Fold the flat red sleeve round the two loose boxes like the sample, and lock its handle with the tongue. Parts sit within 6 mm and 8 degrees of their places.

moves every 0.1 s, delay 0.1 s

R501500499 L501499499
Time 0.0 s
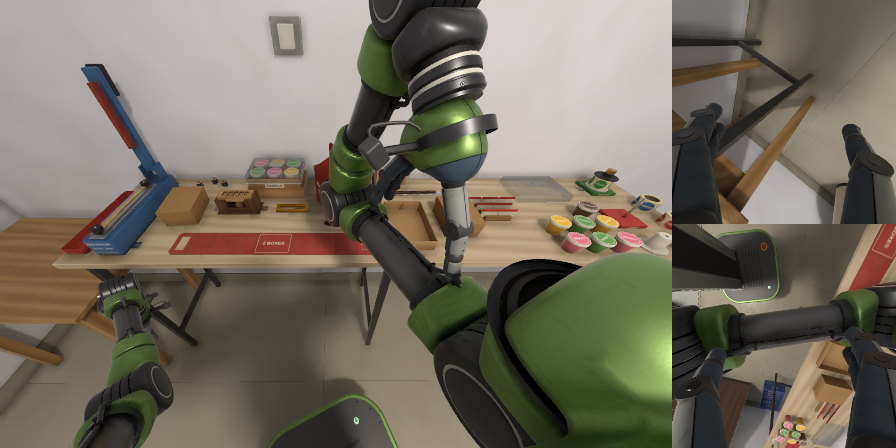C545 R523556296500600500461500592126t500425646i512574647m488574647e504580340 L331705330468588535531545416126t500575645i512426647m488426647e400639260

R502500500499499499500 L503498498499502500500
R504501502497498497500 L508496496498506501500
R507502504493497494500 L514493493496512502500
R509503507490495491500 L521491489494518502500
R512504510487493487500 L528488486492524503500
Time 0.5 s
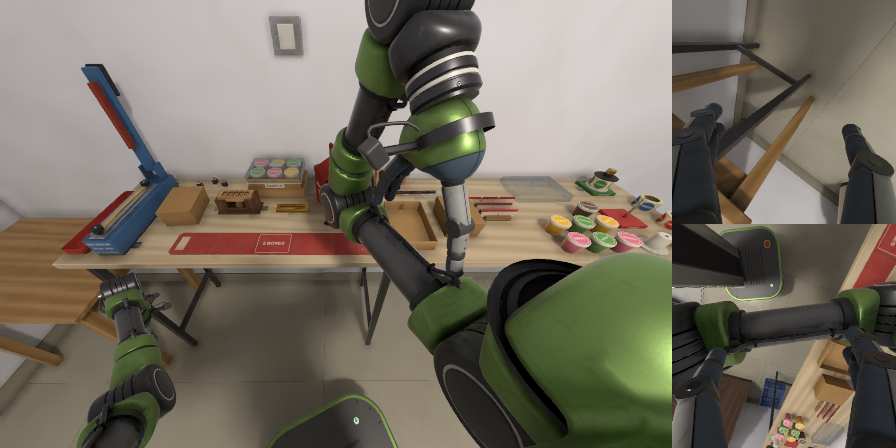C545 R524556297504600495459506591126t500425646i512574647m488574647e504584339 L334704329469588535523543413126t500575645i512426647m488426647e403642258

R515506514484491484500 L534486483490530503500
R517508519481489482500 L538485481489533504500
R518509524479487480500 L539484480488534504500
R519511529478485479500 L540484480487535505500
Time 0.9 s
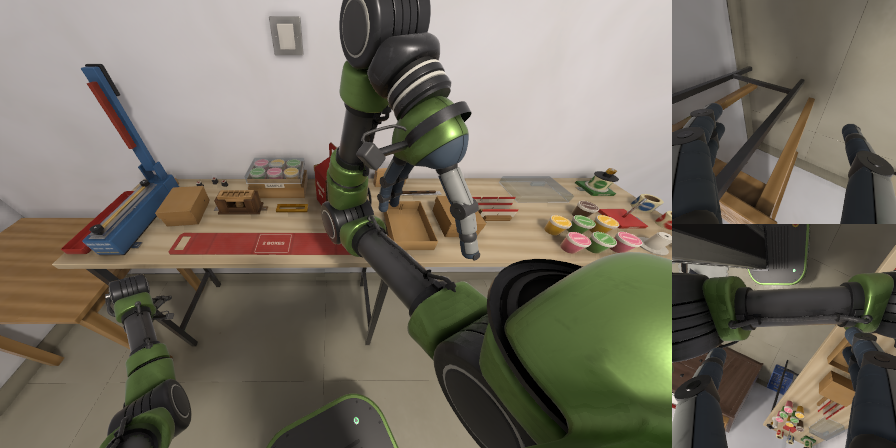C545 R529558302523595478453531583126t500425646i512574647m488574647e505598336 L345700323478591534491533406126t500575645i512426647m488426647e412650251

R518514533479483479500 L540484480487535504500
R518519538480482480500 L541484480488535504500
R518523542481481482500 L540484480488535504500
R517528545483480484500 L540484480488535504500
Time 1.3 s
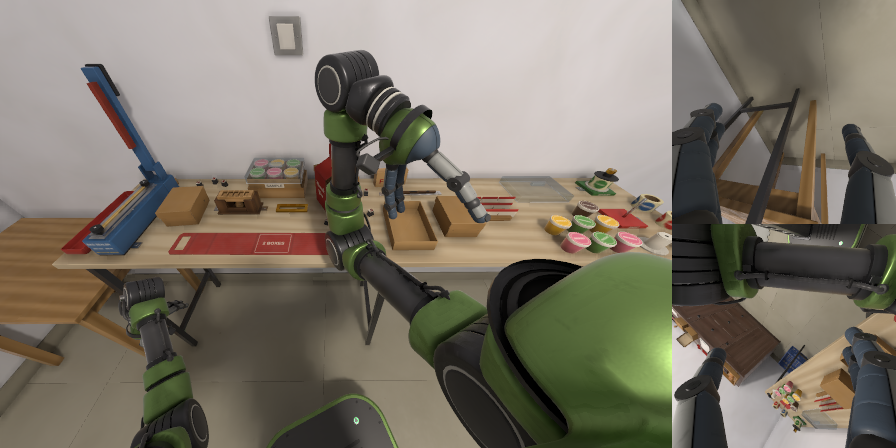C545 R536563313549579463450560562126t500425646i512574647m488574647e507616328 L358695317486595528453519414126t500575645i512426647m488426647e421656243

R516533545485479487500 L539485480488534504500
R514535542489480490500 L536486482489531504500
R513535537492482493500 L532488484490528503500
R510529529495486496500 L525490488492522502500
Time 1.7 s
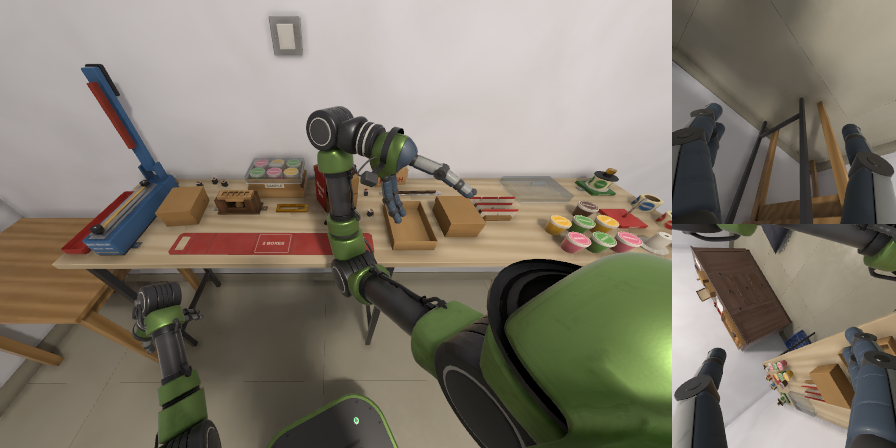C545 R541573328568563464449577539126t500425646i512574647m488574647e511629320 L371690310490597520423506436126t500575645i512426647m488426647e429659236

R508523521497489498500 L518493491494516502500
R505514513499493499500 L511495494497509501500
R503507506
hold
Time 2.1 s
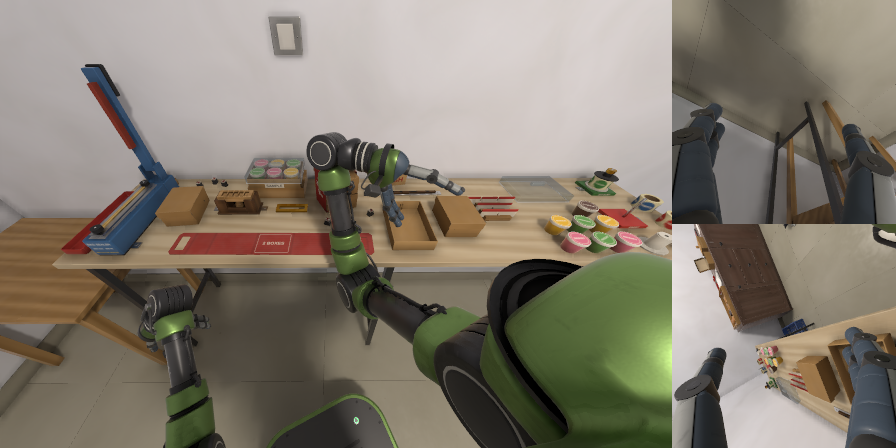C545 R544580335574560470447580529126t500425646i512574647m488574647e513634316 L376688307491598515413500451126t500575645i512426647m488426647e431660233

hold
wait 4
R501499498
hold
hold
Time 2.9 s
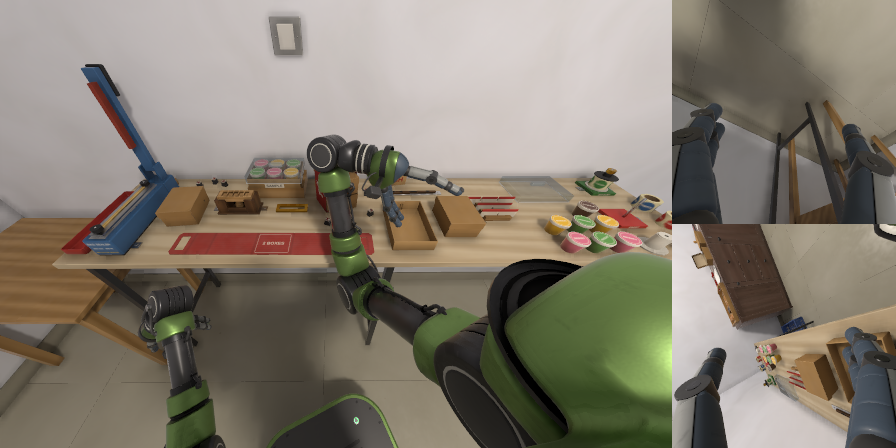C545 R544580335574560470447580529126t500425646i512574647m488574647e513634316 L377688307492598515413500451126t500575645i512426647m488426647e431660233

hold
R500499499
R500497499 L501497499
R500494499e500495500 L501494499e500495501
R500490499e500491500 L501490500e500490501
R501486499e501486499 L500486500e500485501
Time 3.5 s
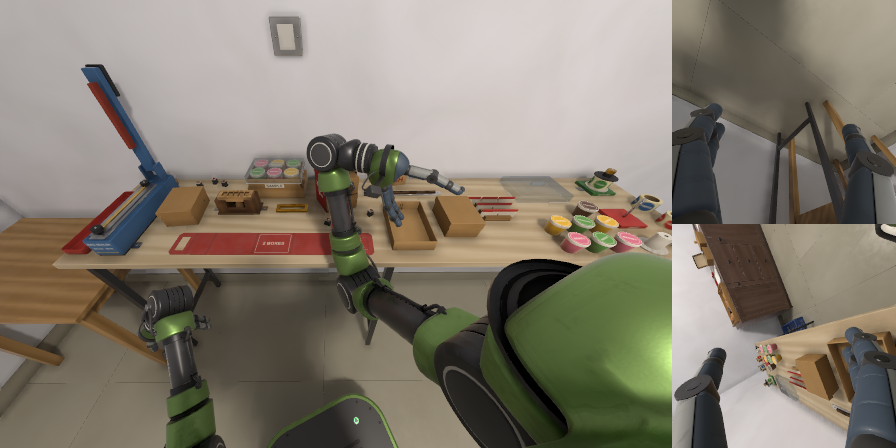C545 R544580335574560470447580529126t500425646i512574647m488574647e513634316 L377687307492598515413500451126t500575645i512426647m488426647e431661233

R501483499e501483499 L500482500e500481501
R501479499e501479499 L500478499e500478501
R500474499e500475500 L500474499e500475501
R500470499e499472502 L500470499e499473501
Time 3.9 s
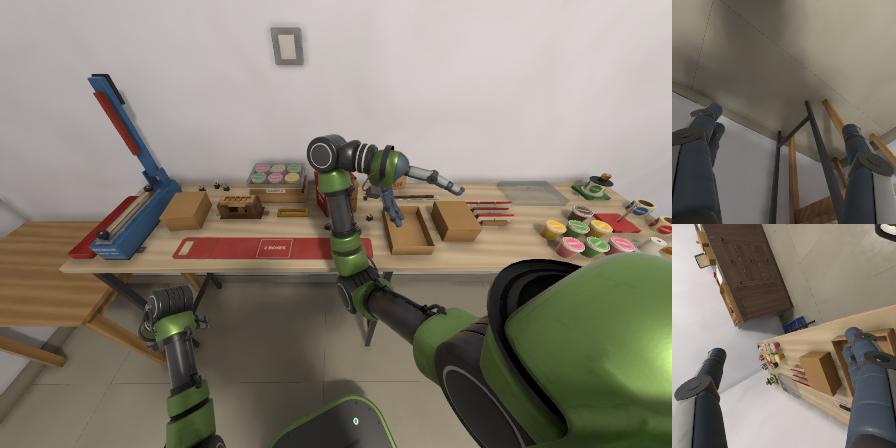C545 R544580335574560470447580529126t500425646i512574647m488574647e513635316 L377687307492598515413500451126t500575645i512426647m488426647e431661233

R500466499e498469503 L501466499e499472503
R501468499e499470503 L501467499e499472503
R501471499e500472501 L501470499e499473502
R501473499e500474500 L500473499e500473501
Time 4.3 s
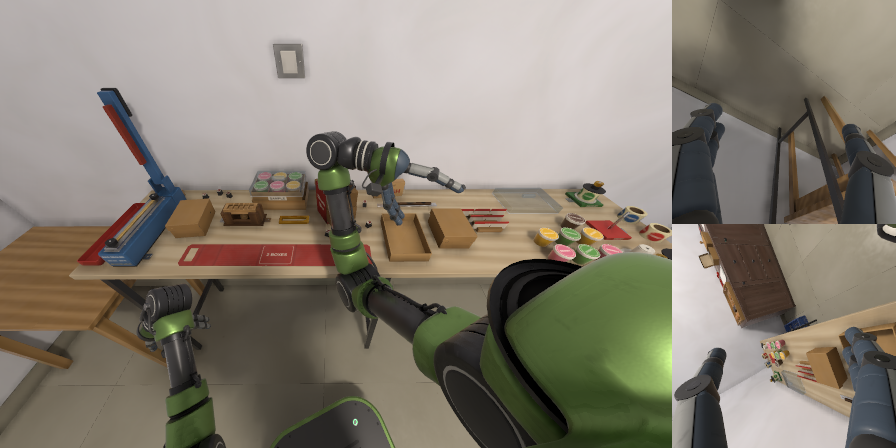C545 R544579335574560470447580529126t500425646i512574647m488574647e513633317 L377686307492598515413500451126t500575645i512426647m488426647e431660234

R501474499e500474499 L500474500e500473501
R500473499e500473500 L500473500e500473501
R500472499e500473500 L500473499e500473501
R500471499e500472501 L501472499e500473501
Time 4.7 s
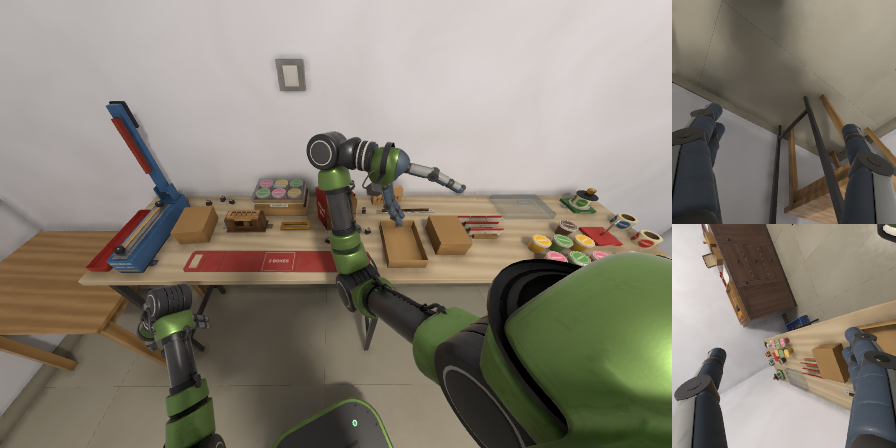C545 R544579335574560470447580529126t500425646i512574647m488574647e513633317 L377686307492598515413500451126t500575645i512426647m488426647e431660234

R501472499e500473500 L501472499e500473501
R501474499e501474499 L501473499e500473501
R501473499e500473500 L500472499e499473501
R501473499e500473500 L500473499e499473501
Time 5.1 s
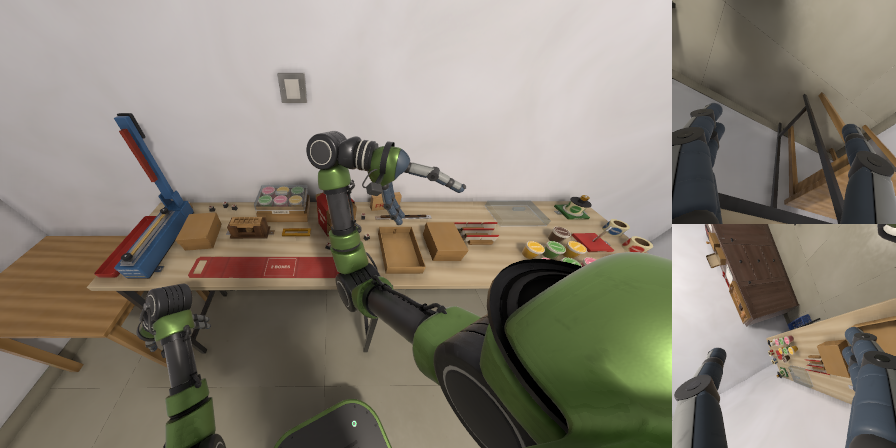C545 R544579335574560470447580529126t500425646i512574647m488574647e513633317 L377686307492598515413500451126t500575645i512426647m488426647e431660233

R501473499e500473500 L500473499e499473501
R500474499e500474499 L500474500e500473501
R500472499e500473500 L500472500e499473501
R500472498e500473500 L501472499e499473501
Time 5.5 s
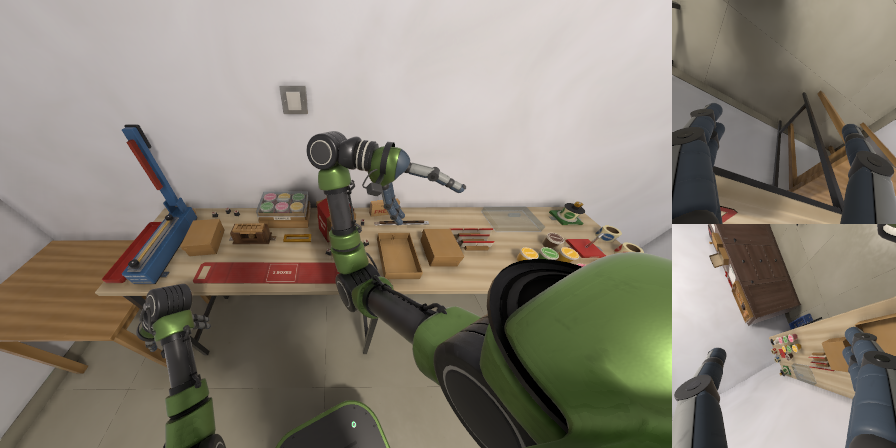C545 R544579335574560470447580529126t500425646i512574647m488574647e513633317 L377686307492598515413500451126t500575645i512426647m488426647e431660233

R501472498e500473500 L501472499e500473501
R501473498e500473500 L501473499e500473501
R501473499e500474500 L500473499e500473501
R501474499e500474500 L500473499e499473501
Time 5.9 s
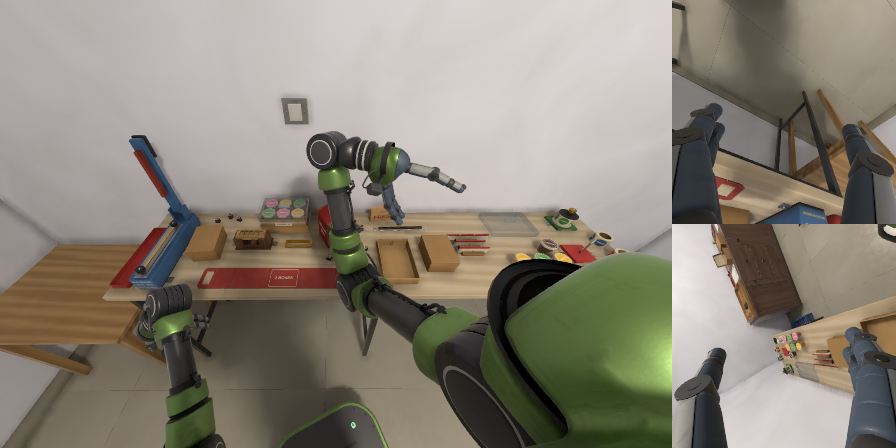C545 R544578335574560470447580529126t500425646i512574647m488574647e513633317 L377686307492598515413500451126t500575645i512426647m488426647e431660233

R501474499e500474500 L500473499e499473501
R500474499e500474499 L500474499e500473501
R500472499e500473500 L501472499e500472501
R500471499e500472500 L501471499e499472501
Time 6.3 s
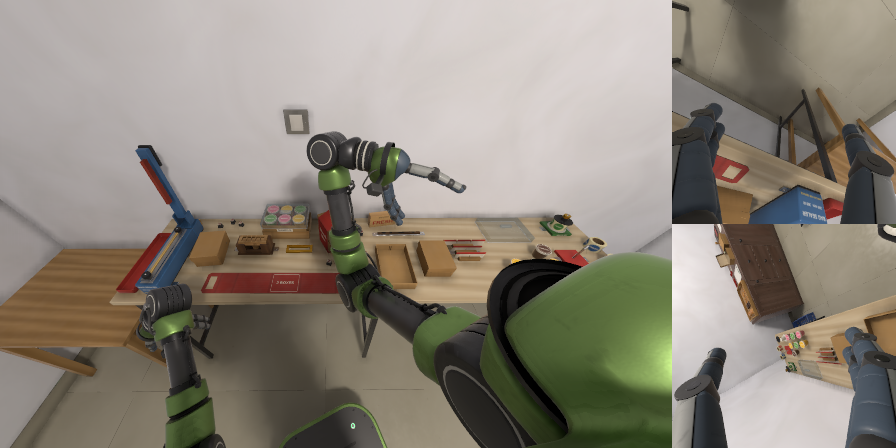C545 R544579335574560470447580529126t500425646i512574647m488574647e513634317 L377686307492598515413500451126t500575645i512426647m488426647e431662233

R501472499e500472500 L501472500e499472501
R501472499e500473500 L500472500e499472502
R501473499e500473500 L500472500e499472502
R501472499e500473500 L500472499e499472501
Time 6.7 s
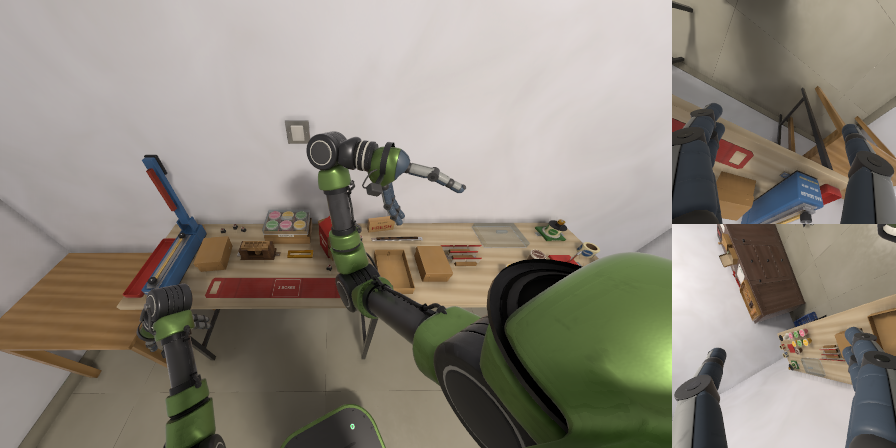C545 R544579335574560470447580529126t500425646i512574647m488574647e513633317 L377686307492598515413500451126t500575645i512426647m488426647e431660233

R501473499e500473500 L501472499e500472501
R501472498e500472500 L501472499e500472501
R501472498e500472500 L501472499e500472501
R500472498e500472500 L500472499e499472501
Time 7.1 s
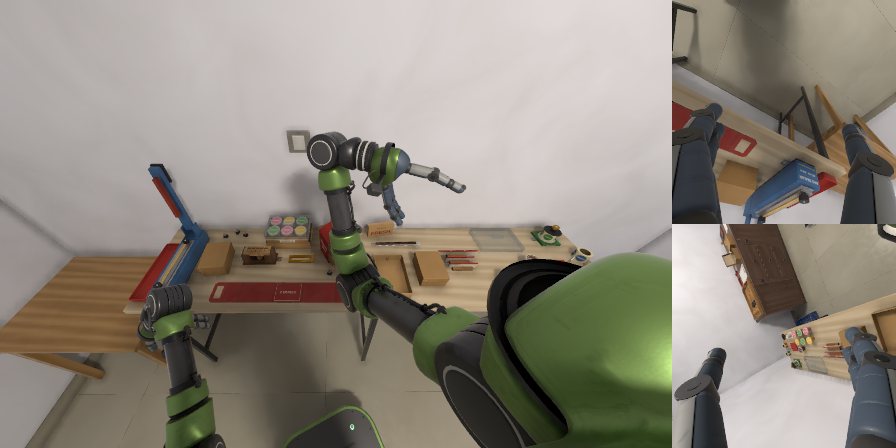C545 R544579335574560470447580529126t500425646i512574647m488574647e513634317 L377686307492598515413500451126t500575645i512426647m488426647e431662233

R500472499e500472500 L500472499e499472501
R500471499e500472501 L500471499e499472502
R501472499e500473500 L500472499e499472501
R501473499e500473500 L501473499e500472501
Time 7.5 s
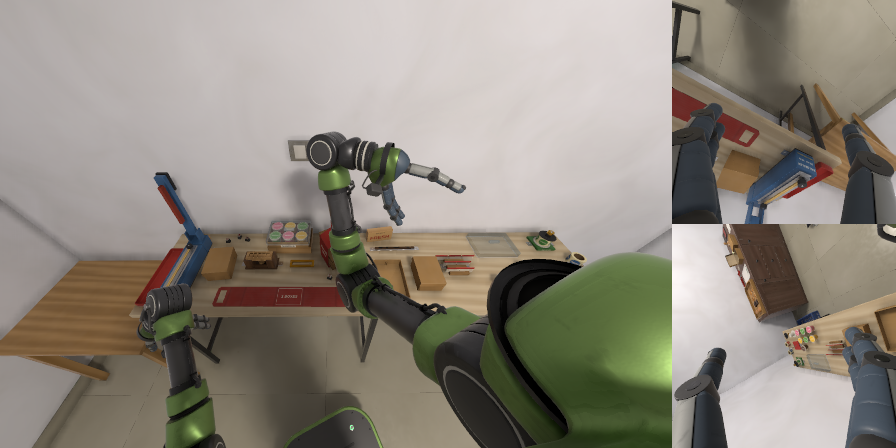C545 R544579335574560470447580529126t500425646i512574647m488574647e513634317 L377686307492598515413500451126t500575645i512426647m488426647e431662233

R501475499e501475498 L501475499e500472500
R501478499e502476497 L501478499e500472499
R501482498e501480497 L500481499e500477500
R501486498e501485498 L500486499e500483501
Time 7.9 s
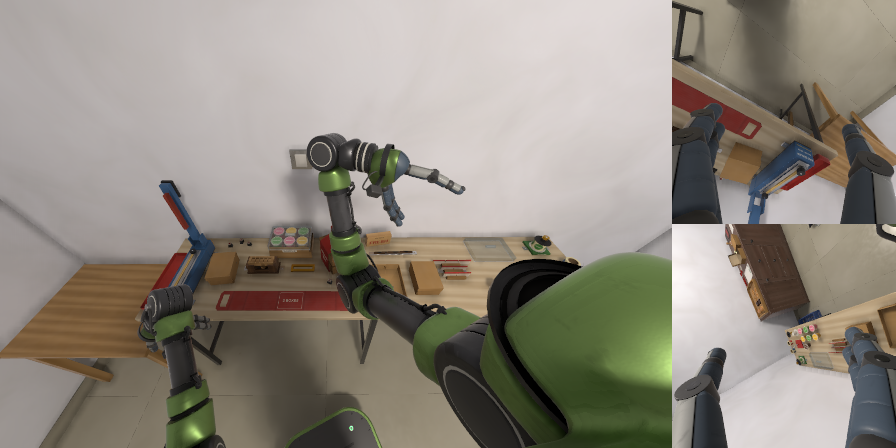C545 R544580335574560470447580529126t500425646i512574647m488574647e513634316 L377688307492598515413500451126t500575645i512426647m488426647e431661233

R500490498e500490500 L500490499e499490501
R500494499
hold
hold
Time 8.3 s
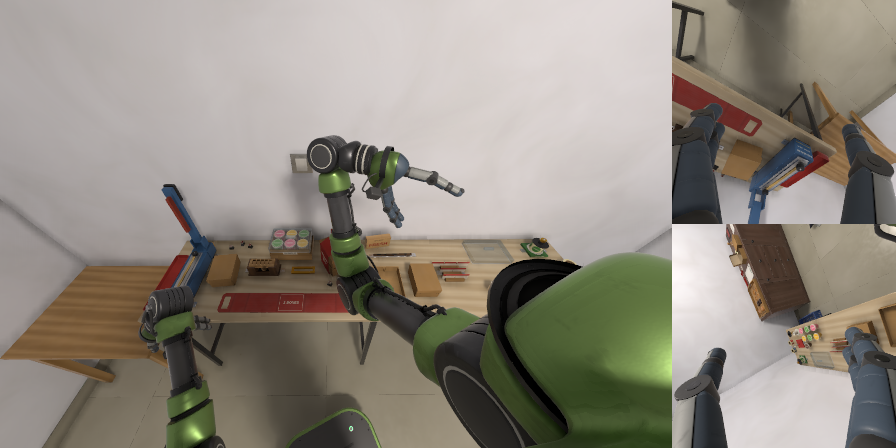C545 R544581335574560470447580529126t500425646i512574647m488574647e513634316 L377688307492598515413500451126t500575645i512426647m488426647e431661233

hold
L501498499 B500501499
B503507492
B509518479
B516531463
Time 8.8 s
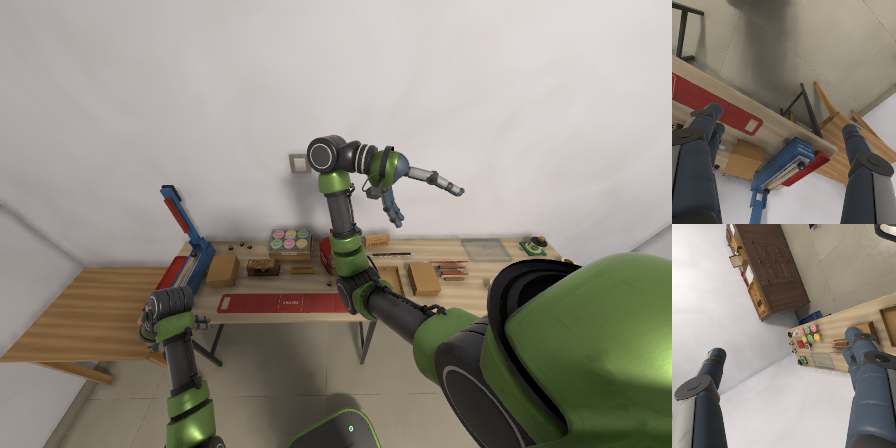C545 R544581335574560470447580529126t500425646i512574647m488574647e512634316 L376687307491598516413500451126t500575645i512426647m488426647e431661232

B521542449
B526550440
B529555434
B530556432
